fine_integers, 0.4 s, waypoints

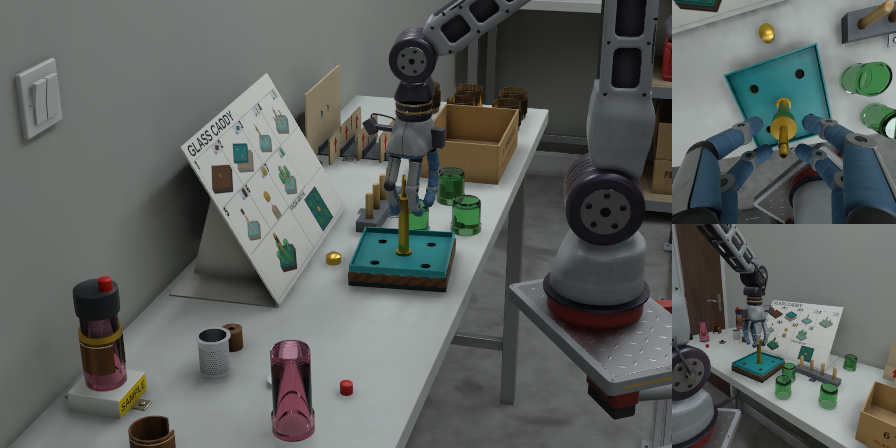R 588 -143 949, 0 0 -100, -71 -70 0, 42, tips 18 -30 146, 18 28 146, -18 21 146, -18 -22 146. Base. Camera 1241 1463 1672, -28 -87 -40, -95 31 -2
58832,-14276,94906,-28953,12153,36,4243,1821,-3039,14635,1842,2804,14626,-1842,2063,14599,-1842,-2181,14635,0,0,0

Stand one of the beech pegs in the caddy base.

58831,-14276,96404,-28954,12150,35,3655,1847,-2700,14617,1842,2604,14626,-1842,2536,14605,-1842,-2572,14588,8,5,-1
